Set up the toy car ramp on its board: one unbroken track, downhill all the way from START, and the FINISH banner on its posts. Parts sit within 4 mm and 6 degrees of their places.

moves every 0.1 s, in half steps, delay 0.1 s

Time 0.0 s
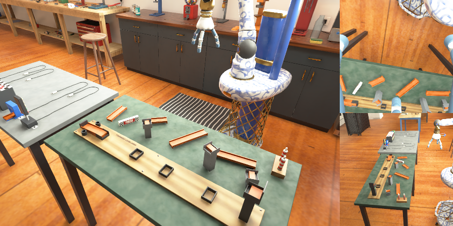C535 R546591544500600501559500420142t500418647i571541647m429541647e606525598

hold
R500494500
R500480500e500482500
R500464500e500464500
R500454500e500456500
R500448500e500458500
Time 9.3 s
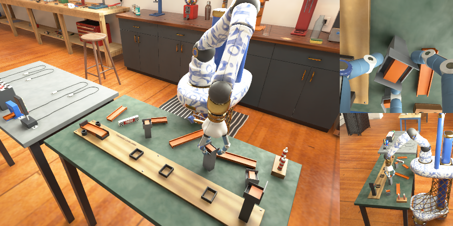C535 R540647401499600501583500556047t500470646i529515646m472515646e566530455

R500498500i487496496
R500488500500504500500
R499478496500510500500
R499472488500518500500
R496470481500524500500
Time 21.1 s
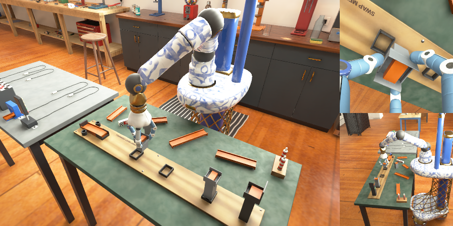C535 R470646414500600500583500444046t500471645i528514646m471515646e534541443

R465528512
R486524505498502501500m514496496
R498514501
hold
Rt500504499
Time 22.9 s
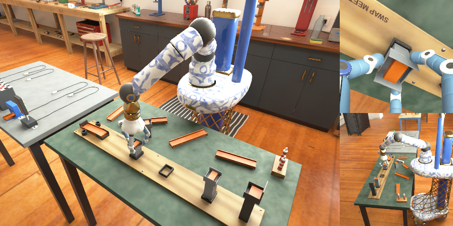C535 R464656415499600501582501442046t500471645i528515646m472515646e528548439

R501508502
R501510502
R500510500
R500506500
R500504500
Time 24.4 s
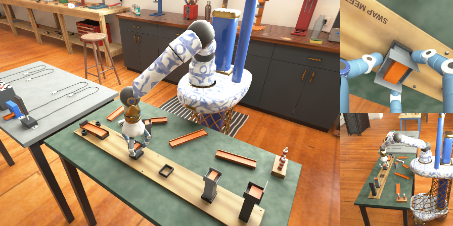C535 R464659415499600500582501442052t500468645i531516646m469517646e527549439

Rt500483501i513508500m487509500
Rm490507501
hold
Rt500497500
R500498500
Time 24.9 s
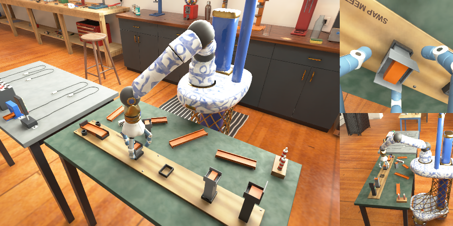C535 R464659415499600500582501442084t500450646i544524646m456525647e527549439

R500486500i500501501
R501472502
R508452504500502500500e521476510
R522442507500506500500
R551456518502512499500
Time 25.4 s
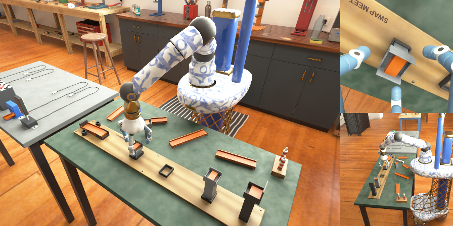C535 R465653415499600500581501442086t500450646i544526647m456525647e529546440

R579478530502516499500
R593496535500520500500e569462522
R598508536500522500500e569470522
R598512536502524499500e566474525
R597512537502524499500e563476527
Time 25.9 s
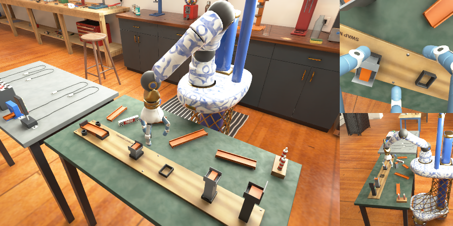C535 R485647423498600500571501430086t500450646i544525647m456525647e545535447

R597512537500524497500e559478529
R596514536500524497500e555482530
R589516533502522499500e552484529
R581516529502518499500e544488525
R566520525500514497500e533496516
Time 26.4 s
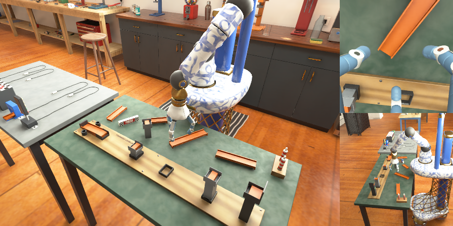C535 R513652433499600500552501415086t500450646i544526647m456525647e564528456

R547526518500510497500
R528526512
R512522506500502500500
R504512502500502500500
hold
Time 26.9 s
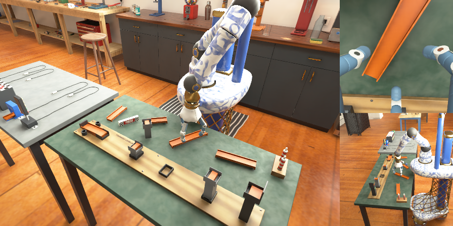C535 R523658437500600500547500412086t500450646i544526647m456525647e566529456

hold
hold
R496510508t500505501i495497500m505498500
R493522515i491495500m509495500
R493534515t500505500i496498500m505498500
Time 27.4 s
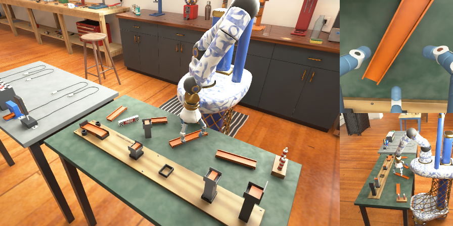C535 R522660438500600500546500411082t500452647i542524647m457525647e566530455

R494542512t500505500i496497500m504497500
R497536507t500502499i498499499
R500524503t500505499i493496498m507496498
R501512502499500498500t500501500i499499500m501499500
Rt500505500i494497500m506497499
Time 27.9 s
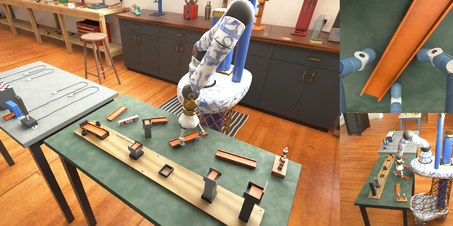C535 R522668440500600500546500411066t500458646i535520646m465520646e560534449

R500500500t500500501i501501501m499501501
Re509504499
Rt500499500
hold
Rt500504500i497498500m503498500
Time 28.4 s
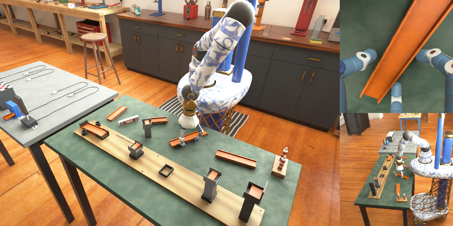C535 R522669440501600500546500411065t500459647i535520647m465520647e561535448

Rt500509500i492495500m508495500
Rt500512500i490494500m511494500
Ri493496500m508496500
Rt500503499i497498499m504498499
Rt500506497i494495497m505495497
R500498500t500508497i491493496m508492496
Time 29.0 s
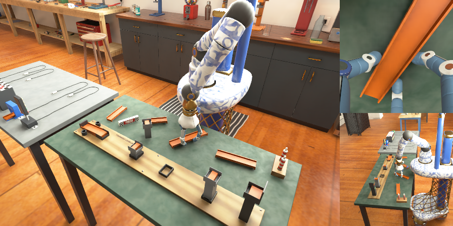C535 R522668440501600500546500411049t500467647i528517647m473517647e561535448

R499484498500502500500t500509497i493493497m506493497
R499466498500506500500t500512497i493493497m507492497
R494444499502512499500i495492498
R487426499502518496500t500511497m505492498
R473412499502524496500e513462547
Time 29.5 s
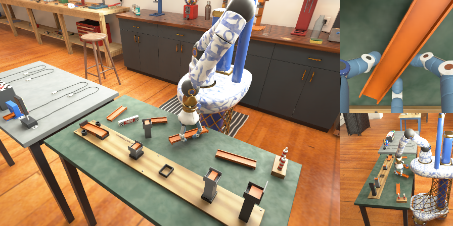C535 R521661439501600500542500409045t500467647i524516645m476516646e562530453

R454406498502530496500e507468539
R433418498504534495500e486484515
R413438497503536493500i496491498m504491498e466500490
R397460496503538493500
R391478498503538493500
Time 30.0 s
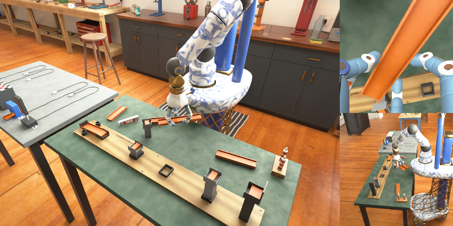C535 R504638439507600501511500401045t500466647i524515646m476515646e557525458

R391496498501536494500
R391508498501536494500e417546448
R393514497500538493500i497491498m503492498e414552453
R391518498498538494500e406554463
R391520501497536495500e405552476
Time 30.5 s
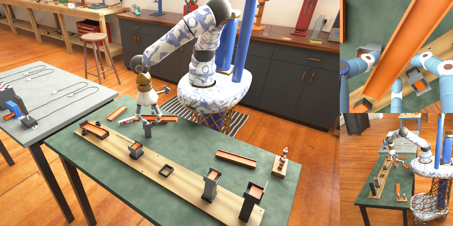C535 R478638438514599500479503402045t500466647i524515646m476515646e538534447

R392522499497534495500i492495497m508494497
R397522496498530497500
R403522497498528497500
R421528499496522498500
R443532498497516500500i496493497m504493497
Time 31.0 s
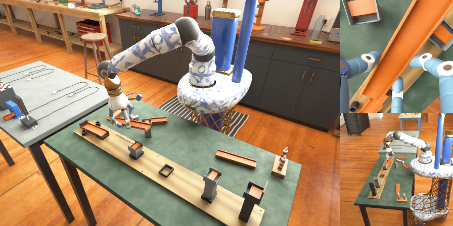C535 R447645438518598494449504414042t500466647i522516645m478515646e508551445

R467530498498512501500e470534499
R489524498498506501500e489522495
R497514500i497492498
hold
R500500500498500501500
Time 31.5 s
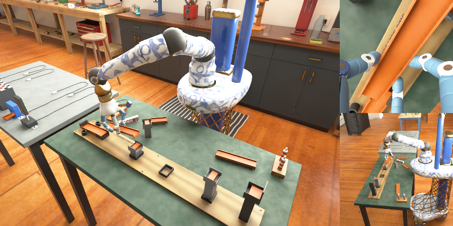C535 R441651438518598492443503418042t500466647i522515645m479515645e504557444

Ri495494498m505494498
R499498498
R495498493
R492500489
R489504481502500499500
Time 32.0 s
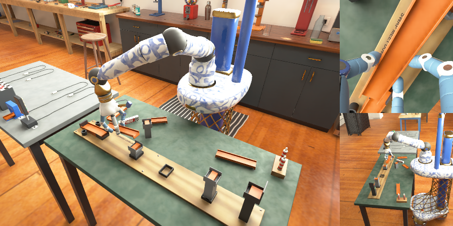C535 R440651437518598491443503418042t500466647i521515645m479516645e503557444

R486508476500500497500
R487514478
R490518482
R495520489500500500500
R497518495
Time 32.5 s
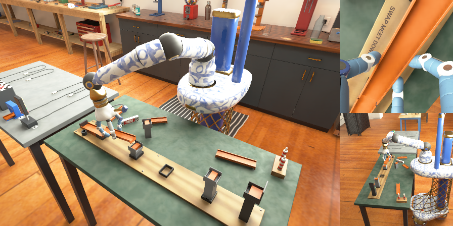C535 R437654432519598492443504418042t500466647i521516645m479516645e500562444

R497516500
R500516500
R501514502
R501510502
R500508500
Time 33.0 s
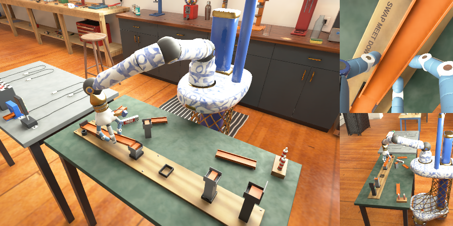C535 R437659431519598492443504418042t500466647i521516645m479516645e498565444

R500508500
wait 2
Rt500508498i496495498m503495498
Rt500503499i499498499m501498499
Rt500499500i501500500m499500500
Rt500499500i502500500m499500500
Rt500498500i502501500m498501500
Rt500498500i503501500m497501500
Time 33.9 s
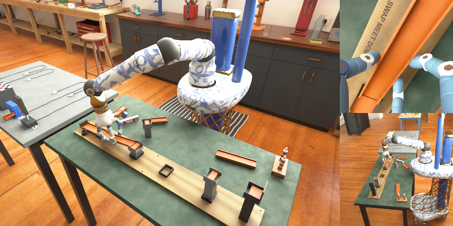C535 R437660431519598492443504418045t500464647i523517645m478517645e498565444

Rt500494500i508503501m492504501
Rt500490500i513506501m486506501
R500500500t500486499i517508501m482508501
Rt500490500i514506501
Rt500495500m491503501
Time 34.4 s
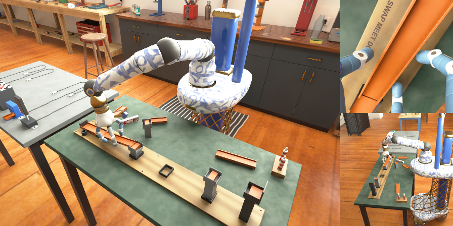C535 R437661431519598492443504418073t500452647i536523646m463523646e498565444

hold
R500498500i502500500
R500486500m499500500e503498498
R501472502500502500500i501500500e508490497
R511458505501510502500
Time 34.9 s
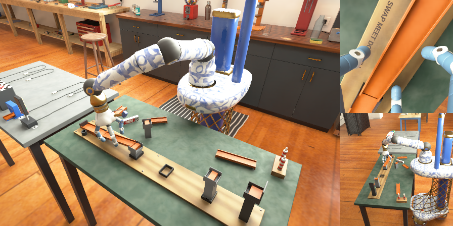C535 R437659431519598492443504418084t500450647i543525647m457525647e499565444

R522450511502518503500
R538452520503526505500
R548458527505530507500
R555468530507532507500e571456490
R555474530507534507500e574466490
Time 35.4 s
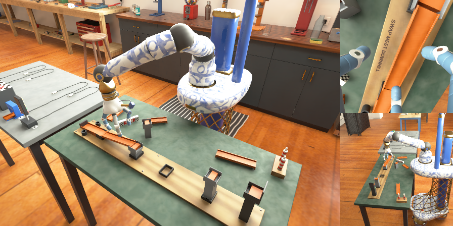C535 R446647436512599490427502432084t500450647i543525647m457525647e510553443

R554478528507532507500
R554480528508532504500
R554480528509532503500
R552480529508532504500e567482498
R552482529508530504500
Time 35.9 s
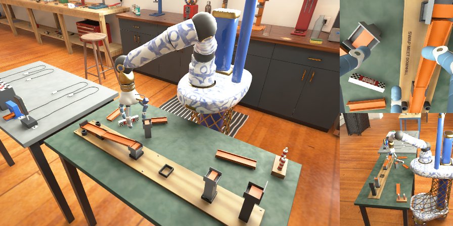C535 R462641445503600495408501461084t500450647i543525647m457525647e533543442

R551486528509528503500
R546494524508524501500
R538502520506518501500
R525510514503512500500
R513516508503508500500
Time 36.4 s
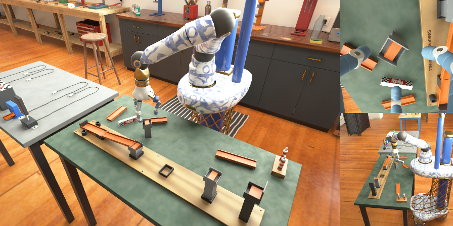C535 R472640451500600499402500479084t500450647i543525647m457525647e544540442

hold
hold
R500500500
hold
R500502500t500503500i498499500m502499500
R502514499t500508500i496498500m504497500
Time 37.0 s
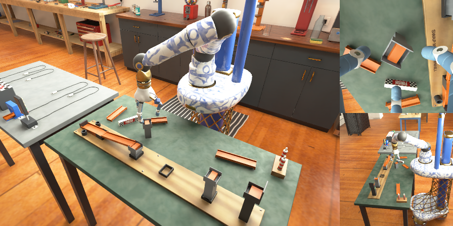C535 R473641451500600500402500482084t500450647i543525647m457525647e545541442

R503530498t500510500e496518488
R503544498t500505500i496498500m504497500e489528484
R502552499t500504500i496497500m504498500e484526484
R500544500i496497500m505498500e485522489
R501530502i498499500m502499500e490516492
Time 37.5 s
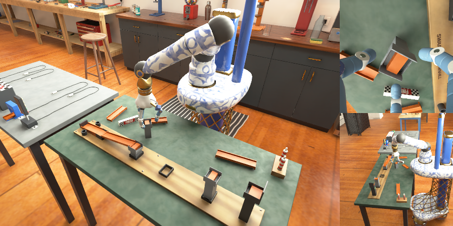C535 R474650451500600501402501482071t500458647i538522647m461522647e543546439

R501514502t500506499i494497499m506496499
R500504500t500501500i498499500m502499500
Rt500499500
Rm499501500
Rt500503500i498499500m502499500
Rt500510500i493496500m507496500
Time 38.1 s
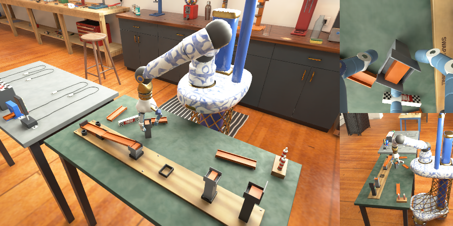C535 R474655451500600500402500482063t500460647i534520647m466520647e541548438

Rt500512500i490494500m510494500
Rt500507500i490494500m510494500
Rt500501499i496498499m504498499
Rt500503498i492497497m508496497
Rt500508496i487494494m513494494
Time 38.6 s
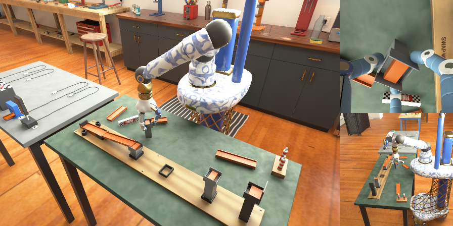C535 R474655451500600500402500482048t500470647i529515647m471515648e541548438

Rt500508497m514494495
R500498500
R502486499500502500500
R503472493498506501500i487495496
R511464473498512501500
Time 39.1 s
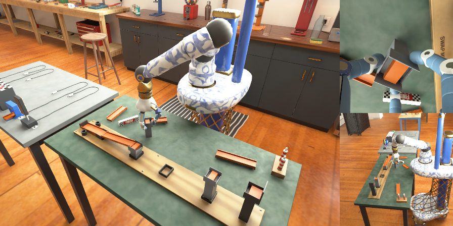C535 R474653450500600500401500483045t500472645i529514646m472514646e542548438

R518462453500518500500
R528468432500524500500e550506499
R532476417499530498500e553518495
R536482412499534498500e547522494
R536486412500536500500e541522496
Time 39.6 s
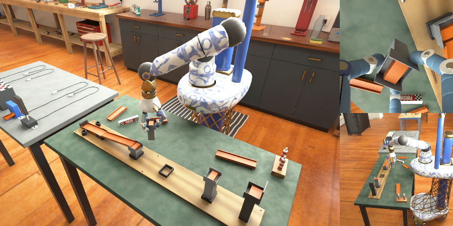C535 R482644431500600500400500508045t500472645i529514646m472514646e556548439

R534490416500536500500e534522496
R534490416497536500500e528524495
R534488416497534500500e523524494
R534488413499534498500e518524495
R534492416499532498500i487496496m514496495e511526492
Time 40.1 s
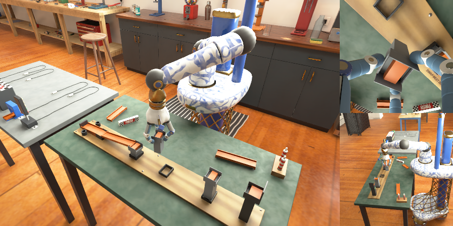C535 R490641410500600501407500537045t500472645i529514646m472514646e562554437

R531496422497528500500
R526506436497522500500
R520516452500516500500
R509520472500510500500
R502520489497506500500
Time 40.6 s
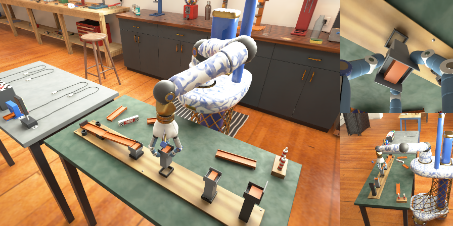C535 R497643393500600501417499556045t500472645i529514646m472515646e564561435

R499512498
hold
hold
R500498500
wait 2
R500500500i486497496
R500504500
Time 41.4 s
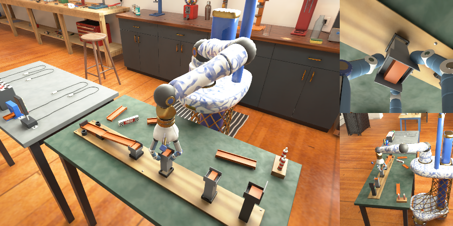C535 R497645392500600500418500557045t500472645i529514646m472515646e564562434

R498506501500502500500
R498508501
R498510501503500500500
R498510501m514496496
R500510500
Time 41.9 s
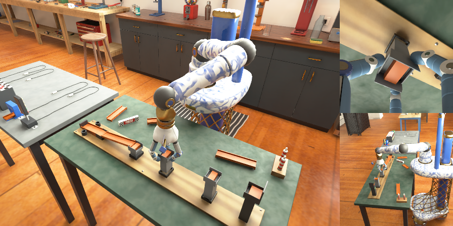C535 R497647392500600501418499558045t500472645i528515646m471515646e563564434

R500508500
R500508500t500505498m515496495e503512498
R501510502
R501510502
R500508500
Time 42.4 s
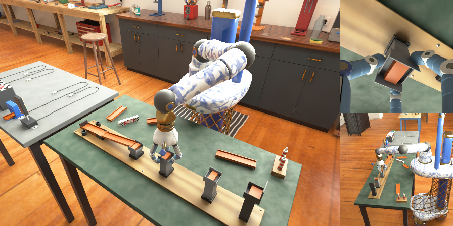C535 R497649392500600501418499558045t500473645i528515646m472515646e563566433

R500508500500502500500
R500508500
hold
R500502500
hold
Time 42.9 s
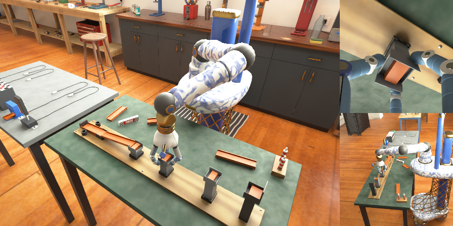C535 R497652392500600501419499559045t500473645i528515646m472515646e563567433

Rt500505499
Rm515497496
Rt500502499i493498498m508498498
Rt500500499i499500500m500499500
Rt500499500i501500500m499500500
Rt500498500i501501500m499501500
Rt500498500i502501500m499501500
Rt500497500i502502500m498502500
Rt500490501i507505500m493505500
Rt500488501m493505500
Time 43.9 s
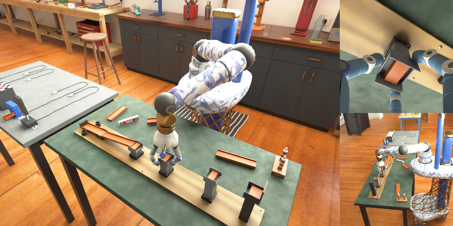C535 R497652392500600501419499558052t500469645i532517646m469517646e563567433

Rt500490501
Rt500494501
hold
hold
R498492501m500501500
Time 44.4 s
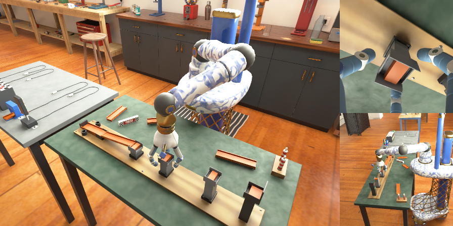C535 R497652392500600501419499558070t500457647i537521646m463521646e563567433

R498478501
R506460501500498500500
R514444502500494500500
R537442504500486500500e535466522
R571456507500480500500e558470530
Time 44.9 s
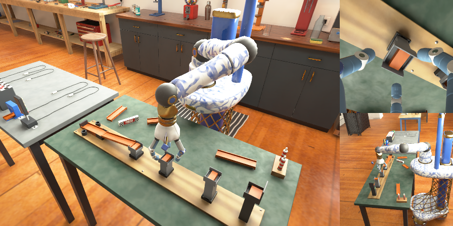C535 R501641393500600501416500554070t500457647i537521646m463522646e567560436

R596472509500474500500e573474539
R605486510500470500500
R606494512500468500500
R603496511502468499500
R605496510502466499500e560488548
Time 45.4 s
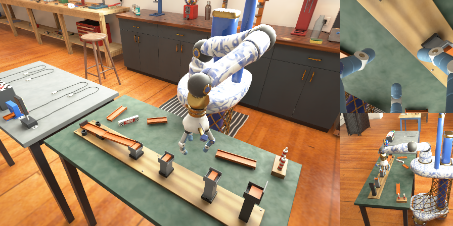C535 R528637395499600500404500529070t500457647i537521646m463522646e586553448

R605496510502464499500e560492551
R602496510500464500500
R600496511500464500500
R600496511502464499500
R603496511502464499500e538494547
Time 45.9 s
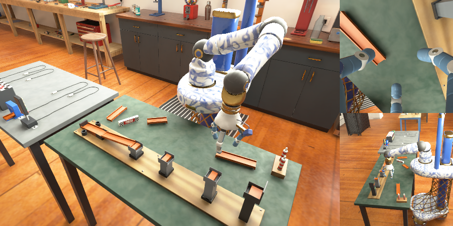C535 R556636398499600500400499495070t500457647i537521646m463522646e600550463

R600496511500466500500e535498546
R603496511500464500500e530496547
R603496511500464497500e527498542
R603496508500466497500
R605496510500466500500
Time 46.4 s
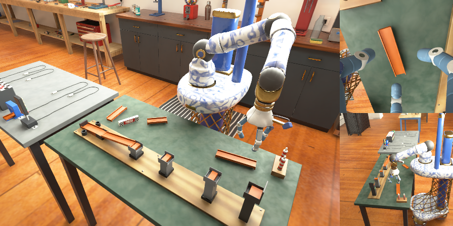C535 R581635400499600500406499465070t500457647i537521646m463522646e607550473

R606496512500466500500
R600498511500470497500
R596500509500474497500e516514520
R583506508499478498500
R566514508499484498500
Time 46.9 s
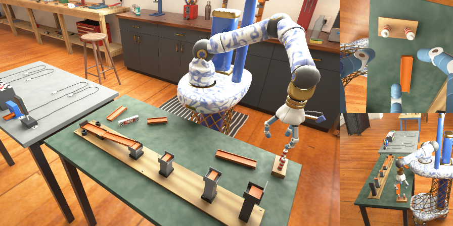C535 R608634403499600500420499440070t500457647i537521646m463522646e613551481

R542518505500490497500
R521522502502492499500
R507518500
hold
R500500500499500498500
